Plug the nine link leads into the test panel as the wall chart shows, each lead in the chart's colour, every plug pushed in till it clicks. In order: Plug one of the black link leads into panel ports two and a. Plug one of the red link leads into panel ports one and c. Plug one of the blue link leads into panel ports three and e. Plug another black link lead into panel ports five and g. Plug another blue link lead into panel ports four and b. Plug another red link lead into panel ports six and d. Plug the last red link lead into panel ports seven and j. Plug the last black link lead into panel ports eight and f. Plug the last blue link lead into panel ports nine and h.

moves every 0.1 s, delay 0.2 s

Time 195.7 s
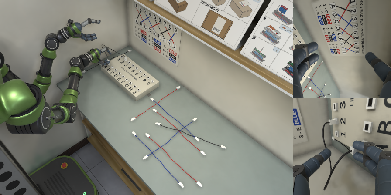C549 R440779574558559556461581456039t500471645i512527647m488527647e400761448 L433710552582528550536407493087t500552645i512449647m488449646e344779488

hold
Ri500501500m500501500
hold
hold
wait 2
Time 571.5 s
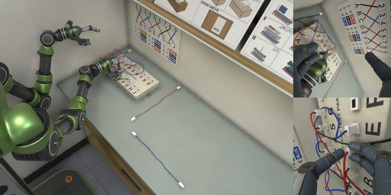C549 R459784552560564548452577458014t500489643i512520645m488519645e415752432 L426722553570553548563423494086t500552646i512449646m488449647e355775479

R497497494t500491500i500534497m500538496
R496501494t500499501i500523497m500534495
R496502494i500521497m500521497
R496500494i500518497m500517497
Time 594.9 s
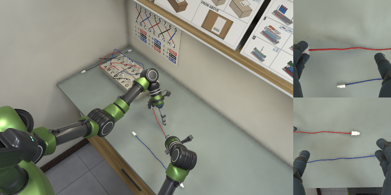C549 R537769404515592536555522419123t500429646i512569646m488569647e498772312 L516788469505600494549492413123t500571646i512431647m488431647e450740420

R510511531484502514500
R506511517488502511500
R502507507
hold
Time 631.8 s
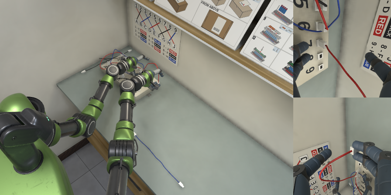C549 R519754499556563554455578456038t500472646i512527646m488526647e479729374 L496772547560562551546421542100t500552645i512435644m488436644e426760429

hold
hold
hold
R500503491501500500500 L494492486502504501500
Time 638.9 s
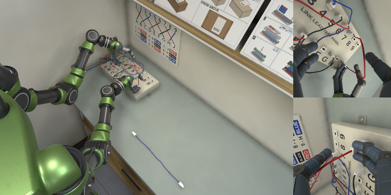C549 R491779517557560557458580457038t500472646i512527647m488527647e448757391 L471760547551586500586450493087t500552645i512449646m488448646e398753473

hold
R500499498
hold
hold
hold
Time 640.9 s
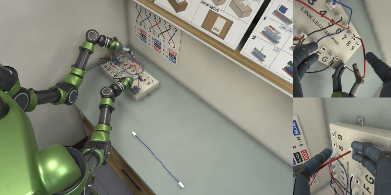C549 R490781516557560557458580457036t500472646i512525646m488525646e448757391 L471760547551586500586450493087t500552645i512449646m488448646e398753473

Rt500524496
Rt500524495
Rt500519493
hold
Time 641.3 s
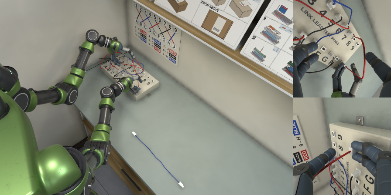C549 R490781517557560557458580457023t500485646i512524646m488525646e448757391 L471760547551586500586450493087t500552645i512449646m488448646e398753473

hold
R501501498m500502500
hold
hold
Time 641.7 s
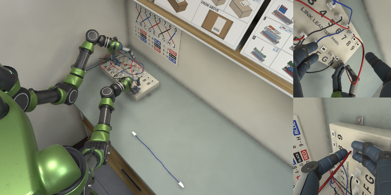C549 R490781516557560557458580457007t500502640i512525646m488526646e448757391 L471760546551586500586450493087t500552645i512449646m488448646e398753473

hold
R501504498
R501507498
R501511498
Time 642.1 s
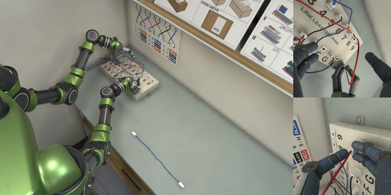C549 R490781516557560557458580457006t500502640i512526646m488526646e448757391 L471760547551586500586450493087t500552645i512449646m488448646e398753473

R501513498
R501515498
R502516498
R502515498
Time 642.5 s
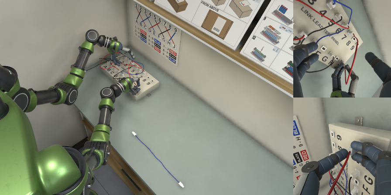C549 R490781516557559557458580457004t500502639i512524646m488524645e448757391 L471760546551586500586449492087t500552645i512449646m488448646e398753473

hold
hold
hold
hold
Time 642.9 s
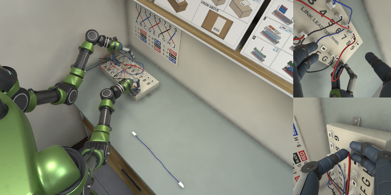C549 R490783516557559557458580458003t500502639i512522645m488522645e448757391 L471760546551586500586449492087t500552645i512449646m488448646e398753473

R502504498t500483505i500499501m500499502
R502499498t500460506i500509502m500508503
R501497498t500450504i500520502m500520503
R501495497t500458500i500535501m500535501
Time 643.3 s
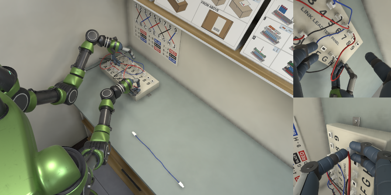C549 R490783516557560557458580457004t500499640i512521645m488521645e448757391 L471760546551586500586449492087t500552645i512449646m488448646e398753473

R499498496t500476499i500541498m500541498
R497499495t500491500i500538496m500538496
R496502494t500499501i500534495m500534495
R496502494i500523497m500523497
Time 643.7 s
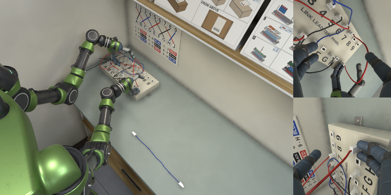C549 R490781516557559557458580458072t500449645i512538647m488538647e448758390 L471760547551586500586450493087t500552645i512449646m488448646e398753473

R496501494i500520497m500520497
R496498494
R496491494i500516497m500516497
R496484495i500513498
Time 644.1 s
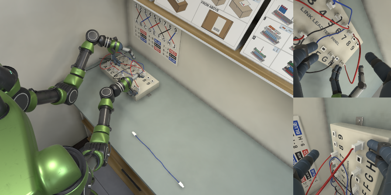C549 R490779515557559557458581458088t500448646i512553646m488553646e448758389 L471760546551586500586450493087t500552645i512449646m488448646e398753473

R498478496i500508499m500509499
R499474497i500500501m500501500
R500479498i500488502m500487502
Ri500485502m500485502
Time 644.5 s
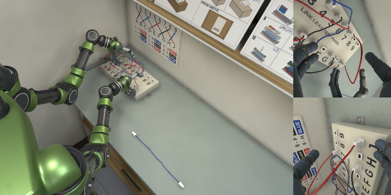C549 R488776514557560556458580457102t500448646i512567644m488567644e447760388 L471760547551586500586450493087t500552645i512449646m488448646e398753473

Rm500487502
Ri500493501
hold
hold
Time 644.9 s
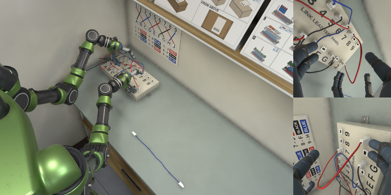C549 R488771514557560557458580457089t500448646i512554646m488554646e447759388 L471760547551586500586450493087t500552645i512449646m488448646e398753473

Lt500480501i500491501m500491501
Lt500475502
Lt500471498i500491500m500491500
Lt500467491i500491500m500491500
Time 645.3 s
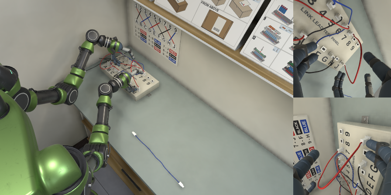C549 R489771514557560557458580457086t500448646i512551647m488551647e447759388 L471760547551586500586450493082t500544646i512444647m488444647e398753473

Lt500468487i500491499m500491499
Lt500470484
Lt500475485
Lt500479486
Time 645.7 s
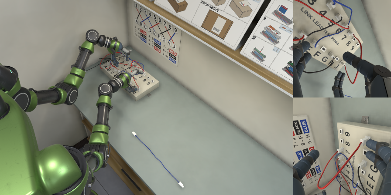C549 R489771514557560557458580457086t500448646i512551647m488551647e447759388 L471760547551586500586450493055t500505638i512433647m488433647e398753473

Lt500482487i500499500m500499500
Lt500486489
hold
hold
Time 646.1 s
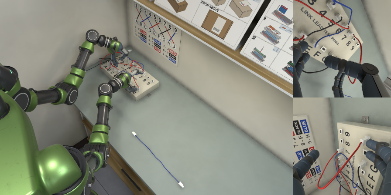C549 R489771514557560557458580457086t500448646i512551647m488551647e447759388 L471760547551586500586450493031t500480621i512431646m488431646e398753473

hold
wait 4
L497492495507500499500
L493485491514501498500
L485478486523502497500
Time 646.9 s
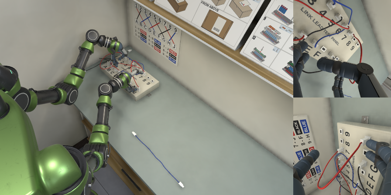C549 R489771514557560557458580457086t500448646i512551647m488551647e447759388 L471760547551586500586450493026t500473616i512431646m488431646e398753473

L476476484530503497500
L466481487534503499500
L458491493536502502500
L450505502535502506500
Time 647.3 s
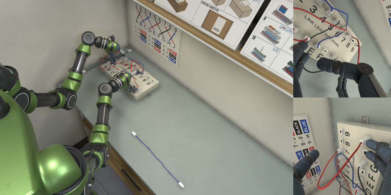C549 R489771514557560557458580457086t500448646i512551647m488551647e447759388 L467755544553583517585450480026t500473616i512431646m488431646e395759467

L444517510534502509500
L441528517530502512500
L441536521526503513500
L444542525522503514500
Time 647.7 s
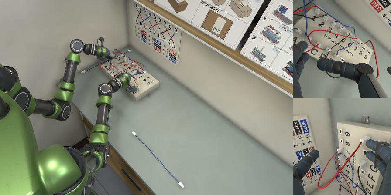C549 R489771514557560557458580457086t500448646i512551647m488551647e447759389 L452754544550572548586466461026t500473616i512431646m488431646e387769457

L447546527518504514500
L452550529514505514500
L456551530510505514500
L466548526506505512500
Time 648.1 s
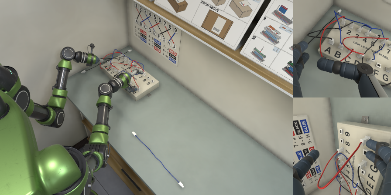C549 R488771514557560557458580457086t500448646i512551647m488551647e447759389 L433767553542564564587491452026t500473616i512431646m488431646e380773450

L476540521504505509500
L487526513502504506500
hold
R500498498
